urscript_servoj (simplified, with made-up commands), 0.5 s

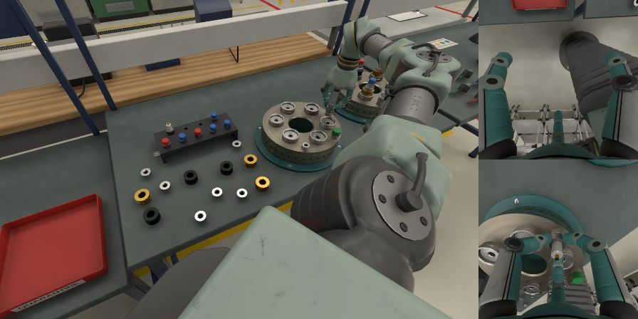R joints 113 96 -117 52 -121 103 -55, 214 -798 105, 0 0 -100, -93 37 0, 19, tips 0 -19 145, 14 8 146, -15 9 146. L joints 117 34 -79 118 -103 127 -46, 355 127 364, 0 0 -100, 0 -100 0, 142, tips 0 82 147, 71 -41 147, -71 -41 147. Torso joints 424. Base. Head -53 49. Camera 70 -64 590, 40 -53 -75, -80 -60 0
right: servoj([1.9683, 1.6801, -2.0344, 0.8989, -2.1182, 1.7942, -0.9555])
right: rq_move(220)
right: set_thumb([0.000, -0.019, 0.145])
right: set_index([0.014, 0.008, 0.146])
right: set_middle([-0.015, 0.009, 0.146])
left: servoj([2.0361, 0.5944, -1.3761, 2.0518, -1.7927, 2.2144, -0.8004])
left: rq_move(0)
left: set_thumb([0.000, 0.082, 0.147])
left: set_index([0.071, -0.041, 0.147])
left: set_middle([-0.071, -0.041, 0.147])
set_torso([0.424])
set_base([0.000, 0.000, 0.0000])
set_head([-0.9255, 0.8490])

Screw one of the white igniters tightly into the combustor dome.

right: servoj([2.0598, 1.6880, -2.1080, 0.9089, -2.1467, 1.8028, 0.3994])
right: rq_move(247)
right: set_thumb([0.000, 0.000, 0.135])
right: set_index([-0.009, -0.006, 0.131])
right: set_middle([0.009, -0.007, 0.129])
left: servoj([2.0364, 0.5919, -1.3767, 2.0494, -1.7930, 2.2147, -0.8003])
set_base([0.000, 0.000, -0.0002])
